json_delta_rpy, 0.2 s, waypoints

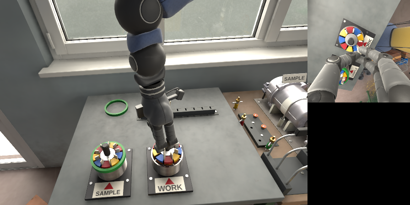R 566 -74 162, -11 -5 -99, -99 14 10, 0, tips 0 -6 175, 15 8 177, -15 3 176. Base. Camera 281 110 593, 67 -39 -63, -53 -85 -4

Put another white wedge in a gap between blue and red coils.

{"arm": {"position": {"x": -0.9, "y": 1.3, "z": -16.1}, "rotation": {"roll": -0.2, "pitch": -0.4, "yaw": 2.0}, "thumb": {"thumb_x": 0.0, "thumb_y": 17.0, "thumb_z": -9.0}, "index": {"index_x": 0.0, "index_y": -17.9, "index_z": -8.9}, "middle": {"middle_x": 0.0, "middle_y": -12.8, "middle_z": -6.6}}}
